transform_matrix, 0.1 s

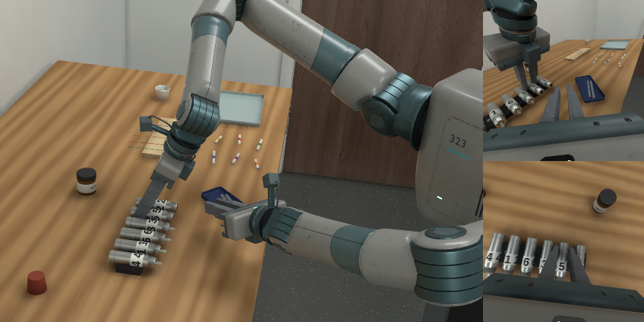R 488 -554 33, 25 -34 -91, -81 -58 0, 24. L 391 -435 59, -19 -92 -33, -98 21 -1, 16. Camera 1325 427 876, -66 -57 -48, -68 73 8
right matrix: 0.530 -0.812 0.245 0.488 -0.736 -0.584 -0.344 -0.554 0.422 0.002 -0.907 0.033; gripper: 0.024
left matrix: -0.073 -0.979 -0.192 0.391 -0.325 0.205 -0.923 -0.435 0.943 -0.005 -0.333 0.059; gripper: 0.016

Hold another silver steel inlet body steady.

right matrix: 0.529 -0.812 0.245 0.488 -0.737 -0.583 -0.342 -0.554 0.421 0.000 -0.907 0.031; gripper: 0.039
left matrix: -0.036 -0.995 -0.095 0.439 -0.287 0.102 -0.952 -0.432 0.957 -0.007 -0.289 0.062
